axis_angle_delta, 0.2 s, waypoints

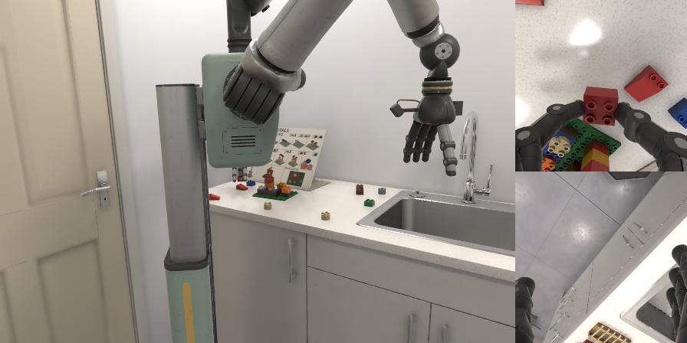R 463 -231 293, 0 0 -100, 0 100 0, 126, tips 0 -75 145, 23 74 147, 0 74 147, -23 74 147. L 53 640 80, 1 -2 -100, 9 100 -2, 25, tips 0 21 144, 23 -90 139, 0 -22 146, -23 -91 138. Base. Camera 23 -1033 468, 6 97 -22, 100 -7 -3

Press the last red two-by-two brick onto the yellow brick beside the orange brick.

right position: -0.1 0.0 0.0; rotation: 0.58 -0.81 0.09 0.1
left position: 4.6 -1.3 1.7; rotation: -0.08 -0.05 -1.00 8.0; gripper: 1.0; thumb: 0.0 -2.6 -1.3; index: 0.0 0.6 0.3; middle: 0.0 4.0 -2.2; ring: 0.0 0.7 0.4
base: 0.0 0.0 0.0
